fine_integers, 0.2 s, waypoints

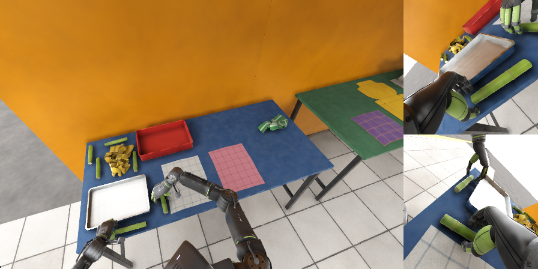R 532 58 825, 0 1 -100, -2 100 1, 42, tips 15 18 124, 21 75 126, 4 75 126, -12 76 122, -27 78 109. L 442 327 825, 10 -2 -99, -99 9 -11, 41, tips 15 -19 125, 21 -75 126, 4 -75 125, -12 -75 122, -27 -77 109. Base. Camera 11 -23 1909, 64 -20 -74, -32 -95 -2
53164,5782,82542,257,-31376,-83,4166,1481,1840,12446,2098,7476,12557,409,7536,12560,-1237,7580,12173,-2731,7763,10905,44244,32688,82511,-20674,22720,-1257,4135,1463,-1866,12465,2099,-7489,12580,412,-7513,12542,-1240,-7536,12169,-2712,-7699,10901,0,0,0

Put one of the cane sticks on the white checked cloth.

53170,5777,82536,255,-31374,-84,4142,1481,1836,12471,2095,7497,12559,409,7494,12483,-1241,7612,12168,-2722,7719,10903,44356,31660,83446,-20663,22730,-1270,4095,1466,-1876,12467,2094,-7473,12615,412,-7404,12541,-1243,-7561,12165,-2706,-7683,10901,-6,13,0
